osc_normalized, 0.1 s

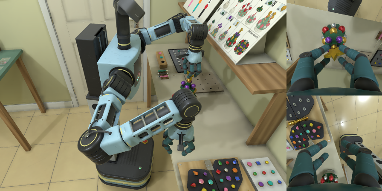R 337 -422 1005, 0 0 -100, -100 2 0, 32, tips 19 -24 131, 19 24 131, -19 23 131, -19 -24 131. L 391 8 1046, 0 0 -100, -40 91 0, 21, tips 19 19 131, 19 -19 131, -19 -19 131, -19 19 131. Base. Camera 278 -834 1601, -12 75 -65, 99 16 0

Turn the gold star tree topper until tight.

[0.000, 0.000, 0.000, 0.000, 0.000, 0.000, 0.44, 0.000, 0.000, 0.000, 0.000, 0.000, 0.000, 0.000, 0.000, 0.000, 0.000, 0.000, 0.000, 0.000, 0.000, 0.000, 0.000, 0.000, 0.000, 0.60, 0.000, 0.000, 0.000, 0.000, 0.000, 0.000, 0.000, 0.000, 0.000, 0.000, 0.000, 0.000, 0.000, 0.000, 0.000]
